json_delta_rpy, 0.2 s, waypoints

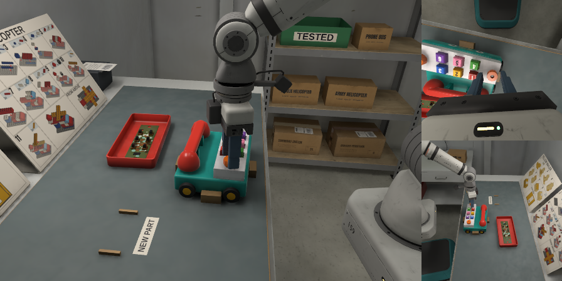R 447 -62 103, -1 0 -100, -8 100 0, 39. Camera 547 510 464, -9 -86 -49, -100 10 2

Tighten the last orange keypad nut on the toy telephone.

{"arm": {"position": {"x": -0.6, "y": 0.2, "z": 42.2}, "rotation": {"roll": -0.2, "pitch": -0.1, "yaw": -0.2}}}
